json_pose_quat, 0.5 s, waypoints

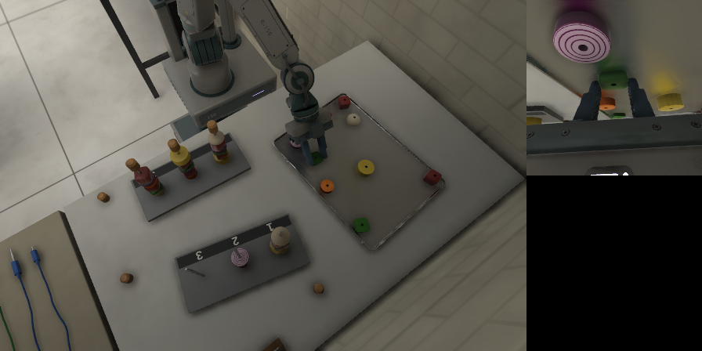R 570 87 21, 61 -2 -80, 3 100 0, 34. Base. Camera 804 -213 712, -35 20 -92, 51 86 -1
{"arm": {"position": [0.570, 0.087, 0.021], "rotation": [0.319, 0.013, 0.947, -0.007], "gripper": 0.034}, "base": [0.000, 0.000, 0.000]}

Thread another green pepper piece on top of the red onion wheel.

{"arm": {"position": [0.580, 0.061, 0.071], "rotation": [0.320, 0.015, 0.947, -0.008], "gripper": 0.032}}
